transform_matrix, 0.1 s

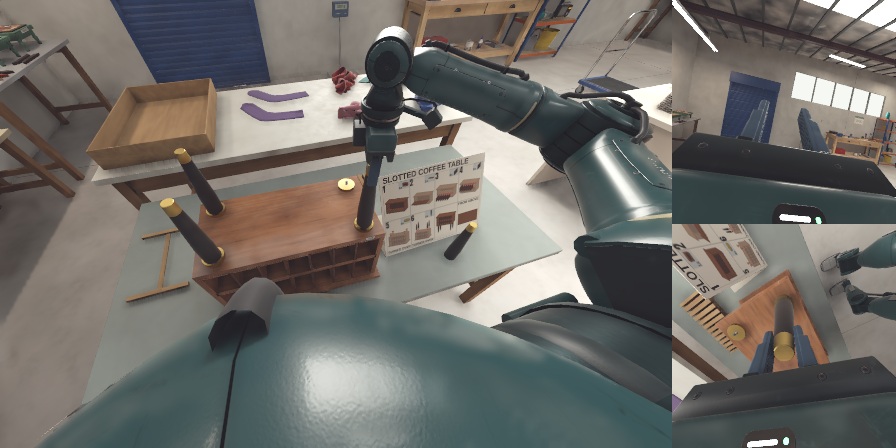R 444 -206 429, 0 0 -100, -95 31 0, 26. L 522 260 782, 89 -9 46, -10 -100 0, 42. Base. Head -17 52. Camera 102 -22 747, 59 -18 -79, -29 -96 0
right matrix: -0.306 -0.952 -0.002 0.444 -0.952 0.306 -0.003 -0.206 0.003 0.001 -1.000 0.429; gripper: 0.026
left matrix: -0.453 -0.096 0.886 0.522 0.041 -0.995 -0.087 0.260 0.890 -0.003 0.455 0.782; gripper: 0.042
base: 0.000 0.000 0.000
head: -0.296 0.909

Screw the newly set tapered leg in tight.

right matrix: -0.084 -0.996 -0.001 0.443 -0.996 0.084 -0.003 -0.206 0.003 0.001 -1.000 0.429; gripper: 0.038
left matrix: -0.453 -0.096 0.886 0.521 0.041 -0.995 -0.087 0.260 0.890 -0.003 0.455 0.782
head: -0.297 0.908
